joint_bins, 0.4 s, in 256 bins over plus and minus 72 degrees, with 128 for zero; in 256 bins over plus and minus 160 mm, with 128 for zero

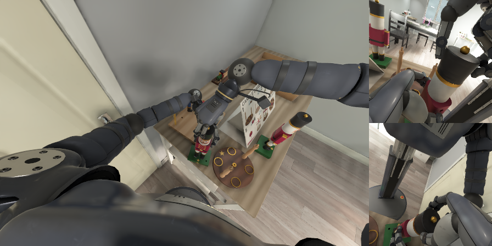R joints 100 22 -104 101 135 -67 -79, 371 8 292, 0 0 -100, -82 58 0, 45, tips 14 16 124, 24 76 125, 7 77 126, -10 43 56, -22 42 51. L joints 47 16 -57 71 109 -98 -25, 377 7 178, -83 4 -56, 4 100 0, 59, tips 15 -9 124, 24 -83 125, 6 -83 126, -10 -43 56, -22 -42 51. Torso joints 797. Base. Head 17 56. Camera 118 21 696, 53 16 -83, 29 -96 0

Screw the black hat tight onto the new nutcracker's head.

129 132 127 133 126 136 139 80 129 128 128 128 128 128 128 128 128 128 128 128 128 128 128 128 128 128 128 128 128 128 117 128 128 128 128 128 128 128 128 128 128 128 128 128 128 128 128 128 128 128 128 128
